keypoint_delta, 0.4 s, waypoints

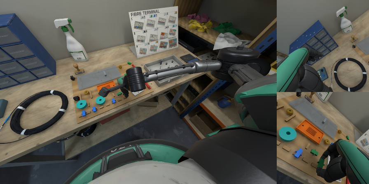R -66 406 276, 0 100 -1, -46 1 89, 10, tips 15 29 124, 16 64 125, 6 44 63, -10 41 57, -21 41 52. L -463 64 133, 1 100 0, 45 0 -89, 96, tips 15 12 123, 21 -106 124, 4 -106 125, -13 -107 122, -28 -104 102. Base. Head -18 52. Camera 1365, 1 82 57, 100 -2 0

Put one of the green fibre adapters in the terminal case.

R548469533508501518517500501t501516495i502486495m500500500r500500500l500501499 L500500500 B500500500
